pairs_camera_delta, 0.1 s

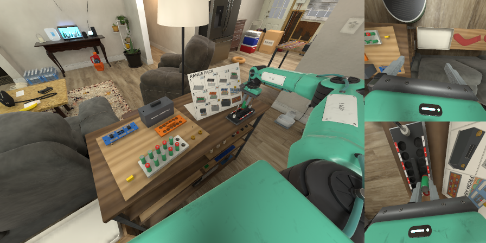R 430 -130 853, 0 71 70, -59 -57 58, 20. L -472 115 212, 0 71 71, -89 33 -33, 110. Base. Head -28 45. Camera 598, 0 -71 -71

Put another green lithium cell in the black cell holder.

R: position x=+0 y=+4 z=+3 grip=-10 | L: position x=+0 y=+0 z=+0 rotation rx=+0.1 ry=+0.0 rz=+0.0 | head pan=+0.1 tilt=+0.0
